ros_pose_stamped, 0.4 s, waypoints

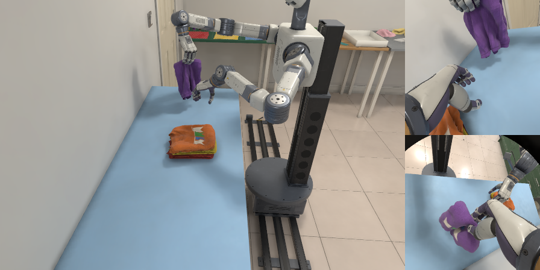R 610 -16 278, 23 -20 -95, -71 63 -30, 1, tips 17 42 122, 21 58 125, 3 57 125, -12 53 122, -28 54 109. L 505 195 148, 7 -13 -99, -88 45 -12, 50, tips 14 -15 124, 21 -79 125, 4 -80 126, -13 -80 122, -27 -81 109. Base. Camera 428 1546 816, 5 -83 -55, -100 -7 1
right_pose: {position: {x: 0.6101, y: -0.0158, z: 0.2776}, orientation: {x: -0.405, y: 0.902, z: -0.137, w: 0.064}}
right_gripper: {position: 0.0007}
right_thumb: {thumb_x: 0.0170, thumb_y: 0.0417, thumb_z: 0.1224}
right_index: {index_x: 0.0210, index_y: 0.0576, index_z: 0.1252}
right_middle: {middle_x: 0.0035, middle_y: 0.0572, middle_z: 0.1247}
right_ring: {ring_x: -0.0122, ring_y: 0.0528, ring_z: 0.1219}
right_little: {little_x: -0.0280, little_y: 0.0541, little_z: 0.1094}
left_pose: {position: {x: 0.5049, y: 0.1951, z: 0.1479}, orientation: {x: 0.519, y: -0.851, z: 0.074, w: 0.004}}
left_gripper: {position: 0.0496}
left_thumb: {thumb_x: 0.0144, thumb_y: -0.0148, thumb_z: 0.1244}
left_index: {index_x: 0.0213, index_y: -0.0792, index_z: 0.1254}
left_middle: {middle_x: 0.0038, middle_y: -0.0796, middle_z: 0.1256}
left_ring: {ring_x: -0.0127, ring_y: -0.0799, ring_z: 0.1218}
left_little: {little_x: -0.0274, little_y: -0.0815, little_z: 0.1094}
base: {forward: 0.0000, left: 0.0000, turn_left: 0.000}

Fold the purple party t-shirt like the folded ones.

right_pose: {position: {x: 0.6182, y: -0.0171, z: 0.2749}, orientation: {x: -0.530, y: 0.828, z: -0.152, w: 0.099}}
right_gripper: {position: 0.0000}
right_thumb: {thumb_x: 0.0170, thumb_y: 0.0516, thumb_z: 0.1185}
right_index: {index_x: 0.0209, index_y: 0.0503, index_z: 0.1227}
right_middle: {middle_x: 0.0038, middle_y: 0.0538, middle_z: 0.1232}
right_ring: {ring_x: -0.0122, ring_y: 0.0530, ring_z: 0.1219}
left_pose: {position: {x: 0.5048, y: 0.1951, z: 0.1479}, orientation: {x: 0.519, y: -0.851, z: 0.074, w: 0.004}}
left_gripper: {position: 0.0498}
left_thumb: {thumb_x: 0.0146, thumb_y: -0.0153, thumb_z: 0.1244}
left_index: {index_x: 0.0213, index_y: -0.0794, index_z: 0.1254}
left_middle: {middle_x: 0.0039, middle_y: -0.0789, middle_z: 0.1255}
left_ring: {ring_x: -0.0126, ring_y: -0.0801, ring_z: 0.1218}
left_little: {little_x: -0.0273, little_y: -0.0816, little_z: 0.1094}
